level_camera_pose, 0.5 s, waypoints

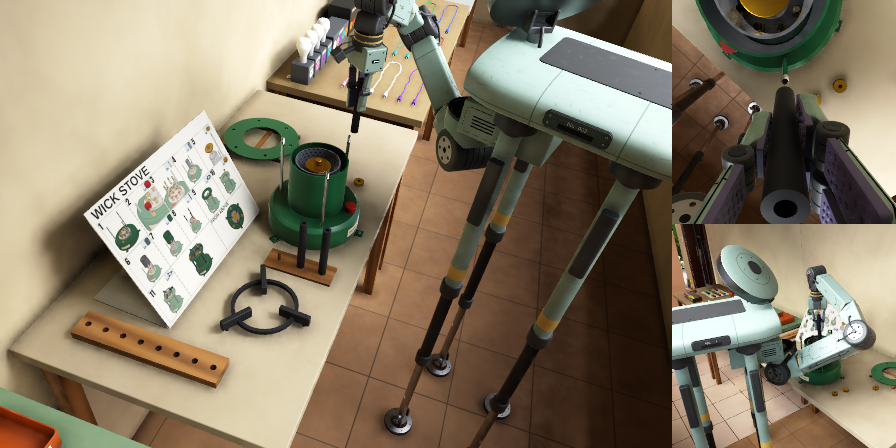R 118 633 1131, 0 100 0, -46 0 89, 16. Base. Camera 959, 7 67 74, 99 -10 0
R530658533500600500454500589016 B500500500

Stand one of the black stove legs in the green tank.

R527659531500600500454500589000
